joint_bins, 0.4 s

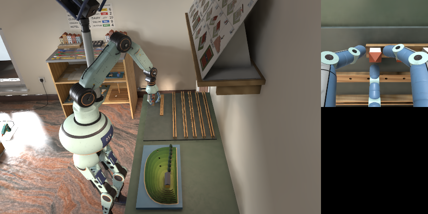R joints -58 43 104 -7 31 -11, 256 432 875, 0 0 -100, 26 97 1, 33, tips 0 -24 147, 21 12 147, -21 12 147. Torso joints 320. Base. Camera 821 -1022 1909, -27 77 -57, 95 29 -6

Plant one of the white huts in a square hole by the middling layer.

128 128 128 128 128 128 34 128 135 128 123 125 128 133 125 128 128 128 128 128
